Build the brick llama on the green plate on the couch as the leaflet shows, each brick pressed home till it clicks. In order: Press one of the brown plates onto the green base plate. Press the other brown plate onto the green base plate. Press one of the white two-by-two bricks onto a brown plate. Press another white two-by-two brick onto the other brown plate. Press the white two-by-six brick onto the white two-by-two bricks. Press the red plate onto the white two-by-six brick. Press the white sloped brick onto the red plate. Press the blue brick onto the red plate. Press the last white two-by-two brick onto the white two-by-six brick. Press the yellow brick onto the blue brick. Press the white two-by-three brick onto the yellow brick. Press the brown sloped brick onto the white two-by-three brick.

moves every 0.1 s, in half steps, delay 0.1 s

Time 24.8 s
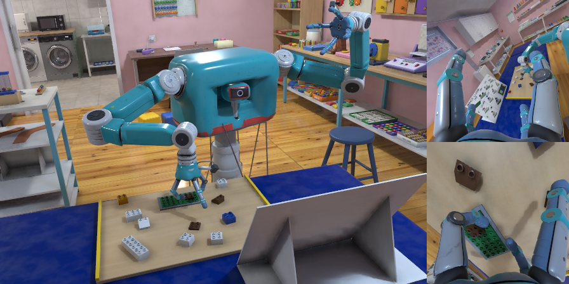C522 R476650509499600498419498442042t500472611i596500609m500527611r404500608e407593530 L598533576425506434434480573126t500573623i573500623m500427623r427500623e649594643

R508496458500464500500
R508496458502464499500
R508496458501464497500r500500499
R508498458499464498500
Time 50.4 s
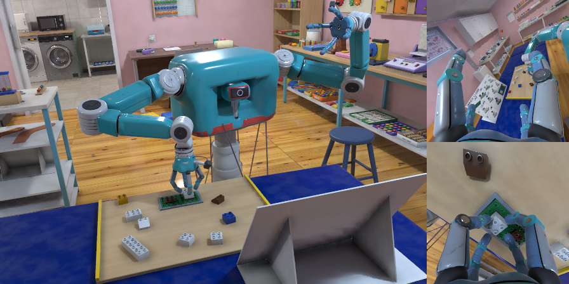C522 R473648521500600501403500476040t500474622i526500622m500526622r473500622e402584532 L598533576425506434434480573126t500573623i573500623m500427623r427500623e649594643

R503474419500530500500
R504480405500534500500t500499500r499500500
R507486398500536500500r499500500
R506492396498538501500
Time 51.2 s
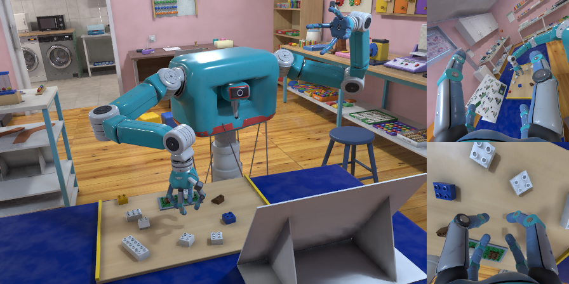C522 R475643479500600501404499527043t500472623i528500623m500528623r472500623e418589522 L598533576425506434434480572126t500573623i573500623m500427623r427500623e649594643

R501514432498524501500
R502518448498520501500
R502518468497514499500
R500514484
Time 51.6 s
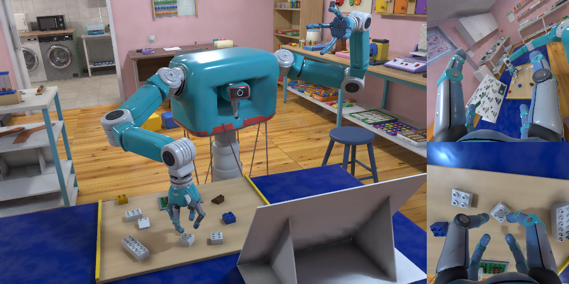C522 R475647465500600501410500544043t500472623i528500623m500528623r472500623e427591519 L598534576425506434434480572126t500573623i573500623m500427623r427500623e649594643

R500506496
R500500500
hold
hold
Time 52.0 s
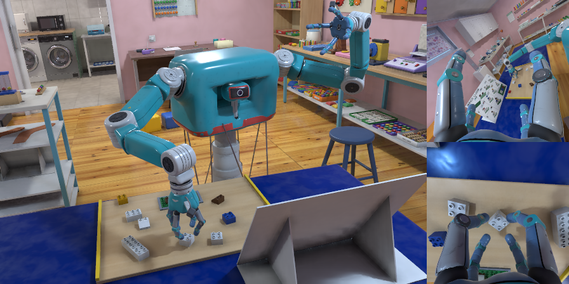C522 R475649464500600500411500545043t500472623i528500623m500528623r472500623e428592519 L598534576425506434434480573126t500573623i573500623m500427623r427500623e649594643

R497506502500496500500
R494516501500492500500
R496522500500494500500
R497522502500496500500
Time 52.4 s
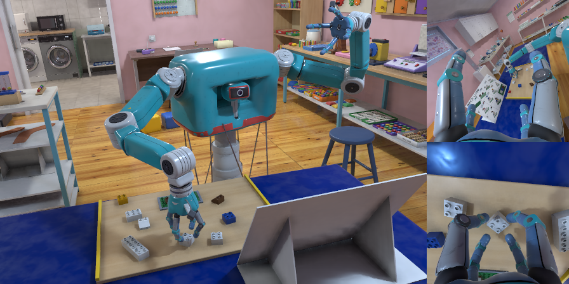C522 R475652464500600500409500541043t500472623i528500623m500528623r472500623e428593519 L598533576425506434434480573126t500573623i573500623m500427623r427500623e649594643

R498518501
R498512501t500504500i496500500m500496500r504500500
R501506502t500511500i489500500m500489500r512500500
R501504502t500508500i493500500m500493500r507500500
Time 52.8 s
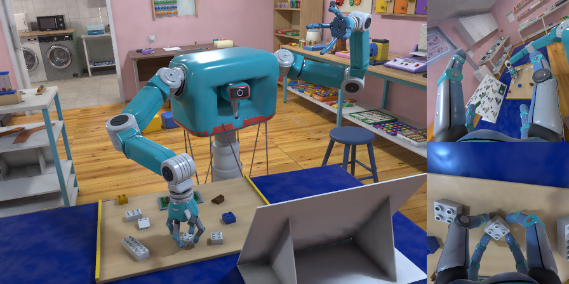C522 R475656464500600500409500540032t500478623i523500623m500523623r477500623e428594519 L598533576425506434434480573126t500573623i573500623m500427623r427500623e649594643

Rt500505498i492500497m500492497r508500497
R498498501t500510495i485500493m500484493r515500493
Rt500516492i477500488m500477488r523500488
Rm500477488
hold
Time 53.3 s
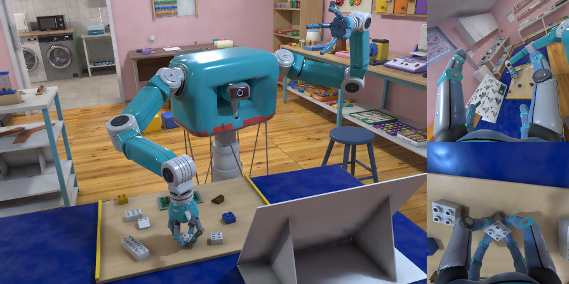C522 R475656464500600500409500541026t500480622i520500622m500520622r480500622e428595519 L598534576425506434434480573126t500573623i573500623m500427623r427500623e649594643

hold
R498488508
R494480517500498500500
R489476532500492500500
R483478550500484500500
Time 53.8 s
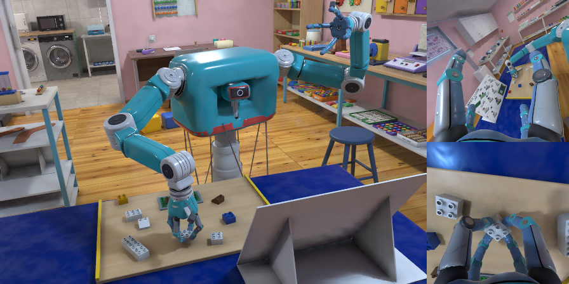C522 R473653467500600500408500538026t500480622i520500622m500520622r480500622e424593520 L598534576425506434434480573126t500573623i573500623m500427623r427500623e649594643

R476480570500476500500
R472482586500470500500
R470484595500466500500
R469488597500464500500
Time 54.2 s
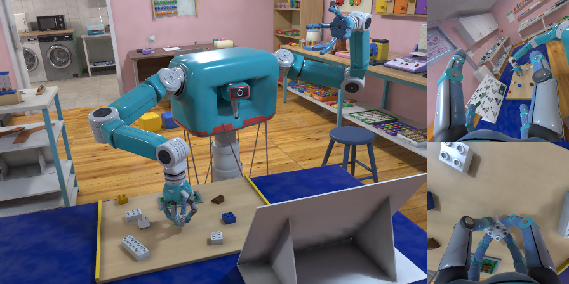C522 R467650487500600499401500514026t500480622i519500622m500520622r480500622e409588527 L598533576425506434434480573126t500573623i573500623m500427623r427500623e649594643

R468490598502462499500
R469492600502464499500
R472494594502466499500
R473498584501468502500
